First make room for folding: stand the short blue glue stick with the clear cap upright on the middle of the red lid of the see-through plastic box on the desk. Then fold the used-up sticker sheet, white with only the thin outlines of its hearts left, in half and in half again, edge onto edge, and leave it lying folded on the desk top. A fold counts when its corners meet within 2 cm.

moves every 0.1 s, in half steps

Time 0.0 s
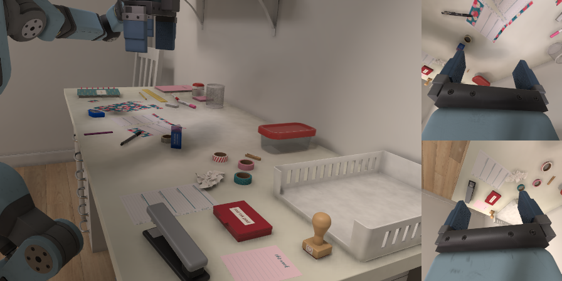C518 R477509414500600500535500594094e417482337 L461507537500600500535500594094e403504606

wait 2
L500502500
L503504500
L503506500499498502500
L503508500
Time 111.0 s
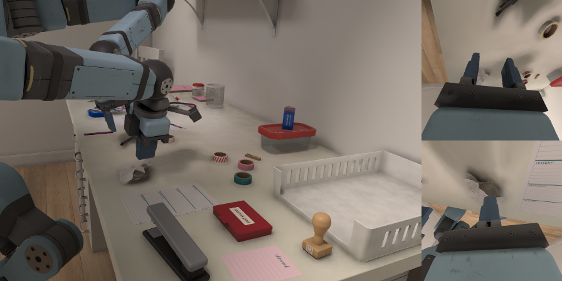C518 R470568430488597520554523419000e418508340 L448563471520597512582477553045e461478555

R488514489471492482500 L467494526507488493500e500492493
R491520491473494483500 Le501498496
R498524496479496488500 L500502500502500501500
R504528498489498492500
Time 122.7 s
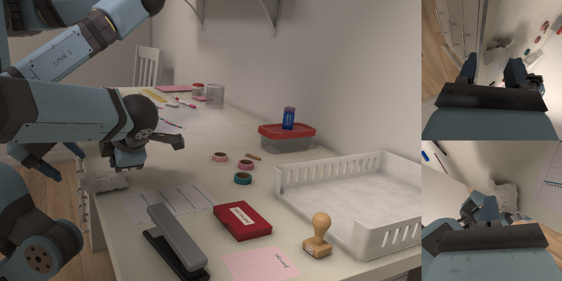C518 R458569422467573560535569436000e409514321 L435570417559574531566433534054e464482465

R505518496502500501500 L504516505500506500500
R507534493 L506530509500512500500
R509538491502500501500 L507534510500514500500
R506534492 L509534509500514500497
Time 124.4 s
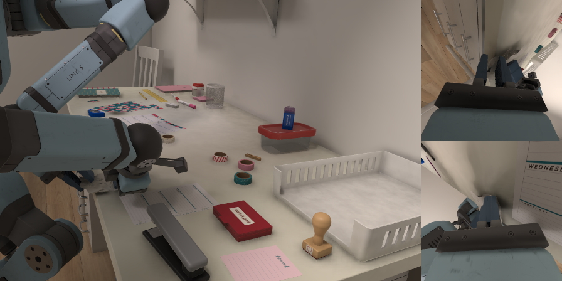C518 R460580421466571562534570437000e408522323 L441581422564574521570433523018e466485469

L502500501500500500491
L502500501500500500495
hold
hold
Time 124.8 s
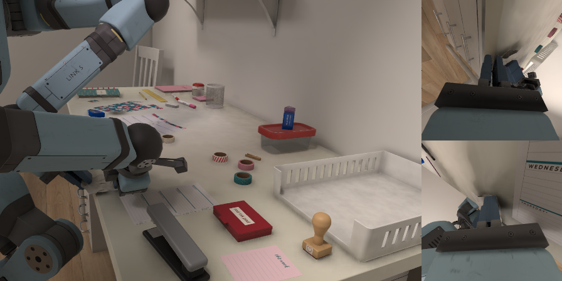C518 R460580421466571562534570437000e408522323 L441581422564574521570433523002e466485469

hold
hold
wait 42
R498514499 L503498500492500514500
L504494501484500526500
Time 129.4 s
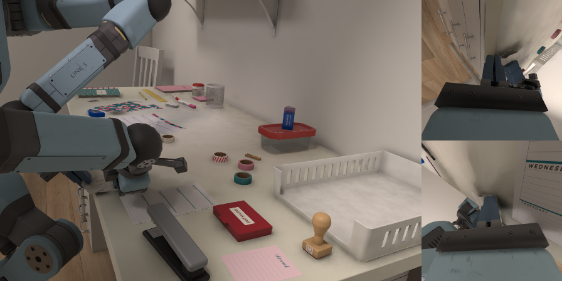C518 R460580421466571562534570438000e408522323 L441581422558579518575439526002e467485471

R500516500 L505492503482500529500
L506492502484500530500
L506492502483500532500
L506492502481498531500e513500575
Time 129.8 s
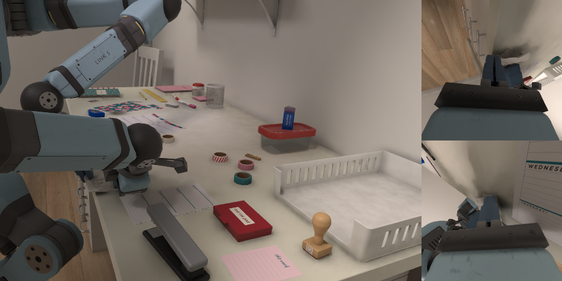C518 R460580421466571562534570438000e408522323 L442578422539592506586462533002e472484488

L506492502482498529500
L508492503482500529500
L508494503484500530500
L509494504484498530500
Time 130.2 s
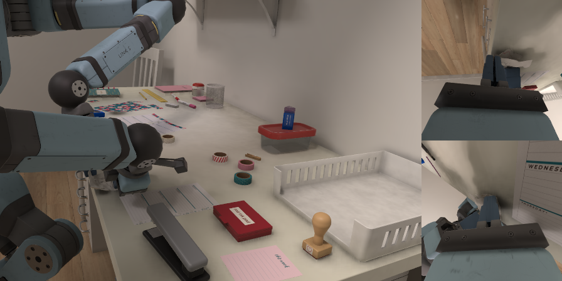C518 R460580421466571562534570438000e408522323 L443576423517598494592486537002e474486505

L510496502482496529500
L511498505482496529500
L511498505484498530500
L511498505483498532500
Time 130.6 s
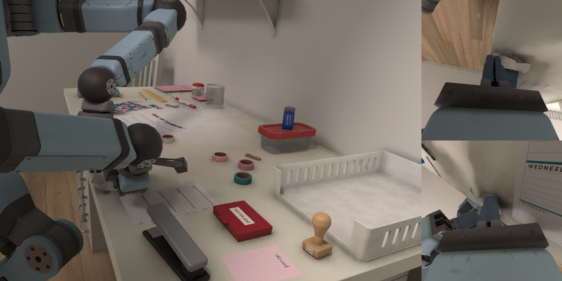C518 R460580421466571562534570438000e408522323 L445575424495598481591513539002e473491520

L512496504484496530500
L513498506484496530500e492526553
L514498505484496530500e490526549
L514498505484494530500
